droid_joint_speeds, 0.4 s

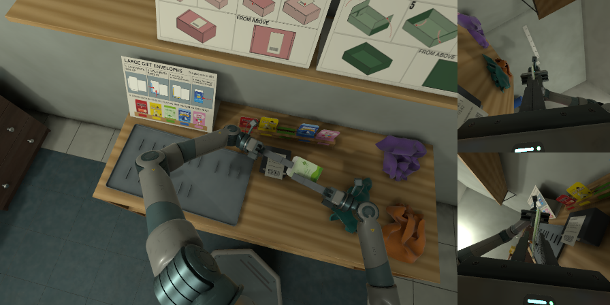R joints 38 9 -53 80 -67 55 -5, 528 213 219, -22 97 -10, 33 -2 -94, 26. L joints 19 55 -39 85 -17 63 139, 550 258 225, 22 -97 11, -34 3 94, 0. Torso joints 820. Base. Camera 170 226 1131, 26 24 -93, 69 -72 1

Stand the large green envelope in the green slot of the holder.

[-0.01, 0.38, 0.19, 0.11, 0.25, 0.28, -0.10, 0.76, 0.00, 0.00, 0.00, 0.00, 0.00, 0.00, 0.00, 1.00, 0.000, 0.000, 0.000, 0.000]
